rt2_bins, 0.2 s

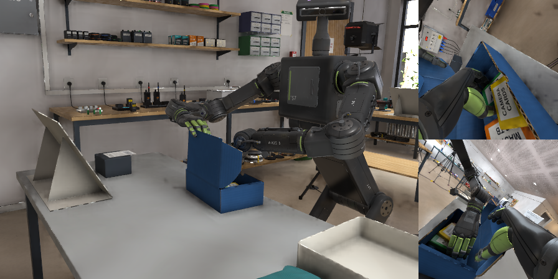R 492 -48 944, 1 55 -83, -4 83 55, 93, tips 15 -7 125, 21 101 126, 4 100 125, -13 102 122, -30 100 104. L 463 8 799, 30 -2 -95, -2 100 -2, 53, tips 15 -12 124, 21 -80 125, 4 -80 126, -13 -75 121, -28 -89 109. Base. Camera 1013 1016 1202, -45 -87 -20, -89 46 1

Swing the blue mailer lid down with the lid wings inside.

0 128 128 128 128 128 128 9 128 128 128 128 128 128 128 128 128 128 128 128 129 127 128 137 128 128 128 128 128 153 128 128 128 128 128 128 128 128 128 128 128 128 128 129 128 128 128 128
